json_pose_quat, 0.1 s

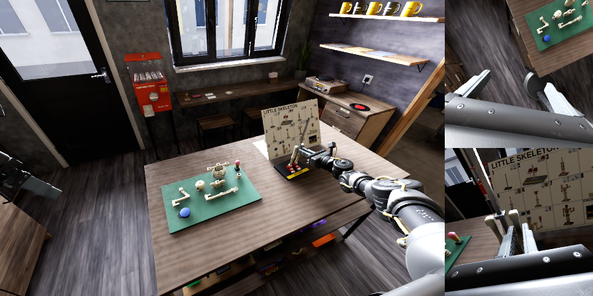R 702 -609 140, 95 21 -23, 21 -98 -1, 15. L 458 298 442, 23 -13 -96, -50 -86 0, 110. Base. Camera 134 -22 731, 75 -20 -63, -26 -97 0
{"right": {"position": [0.702, -0.609, 0.140], "rotation": [0.070, -0.779, -0.079, -0.618], "gripper": 0.015}, "left": {"position": [0.458, 0.298, 0.442], "rotation": [0.036, 0.957, -0.258, 0.128], "gripper": 0.110}, "base": [0.000, 0.000, 0.000]}

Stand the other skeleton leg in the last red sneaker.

{"right": {"position": [0.669, -0.604, 0.149], "rotation": [0.070, -0.785, -0.079, -0.610], "gripper": 0.026}, "left": {"position": [0.457, 0.298, 0.442]}}
